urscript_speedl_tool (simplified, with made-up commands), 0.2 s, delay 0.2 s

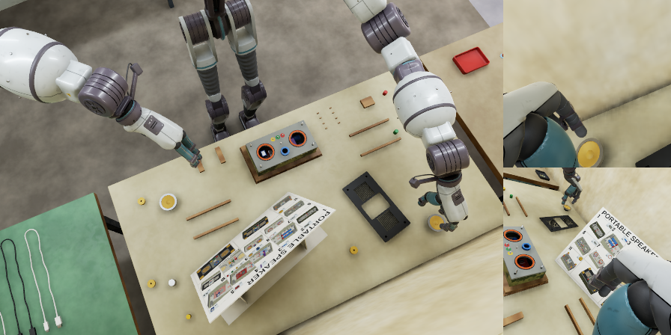R -224 913 362, 0 100 1, 86 1 -51, 119, tips 21 -14 152, 30 130 154, 6 130 155. L 554 1106 205, 0 100 -1, -59 1 81, 46, tips 22 -12 154, 22 -103 155, 9 -55 93. Base. Camera 1185, -1 95 31, 100 1 0

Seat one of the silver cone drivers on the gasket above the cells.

right: speedl(in_tool([0.000, 0.000, 0.000, 0.00, 0.00, 0.00]), a=5)
right: rq_move(0)
right: set_thumb([0.000, 0.000, 0.000])
right: set_index([0.000, 0.000, 0.000])
right: set_middle([0.000, 0.000, 0.000])
left: speedl(in_tool([-0.023, -0.033, 0.004, -0.05, 0.00, -0.06]), a=5)
left: rq_move(156)
left: set_thumb([0.000, 0.000, 0.000])
left: set_index([0.000, 0.000, 0.000])
left: set_middle([0.000, 0.000, 0.000])
set_base([0.000, 0.000, 0.00])
